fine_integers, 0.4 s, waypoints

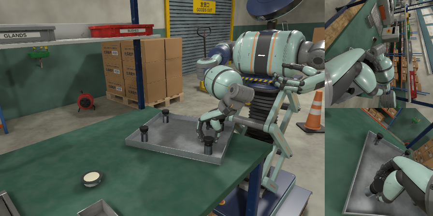R 586 25 62, 0 0 -100, 5 -100 0, 27, tips 4 25 123, 25 66 125, 6 68 125, -10 43 56. L 420 193 310, 0 -97 26, -85 14 51, 43, tips 15 -18 124, 24 -76 126, 6 -76 126, -10 -40 66. Camera 1222 445 459, -65 -68 -33, -71 70 -4
58572,2457,6215,31404,836,-47,2692,369,2512,12294,2544,6623,12524,622,6786,12523,-997,4322,5604,41957,19266,31044,11859,-6571,8535,4318,1469,-1763,12427,2365,-7572,12561,618,-7589,12554,-997,-4017,6585

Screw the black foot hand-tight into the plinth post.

58593,2469,6297,31410,681,-82,3292,452,2132,12285,2562,7078,12539,644,7223,12538,-997,4331,5607,41961,19272,31044,11854,-6575,8531,4316,1469,-1715,12428,2362,-7578,12559,614,-7652,12551,-998,-4017,6595
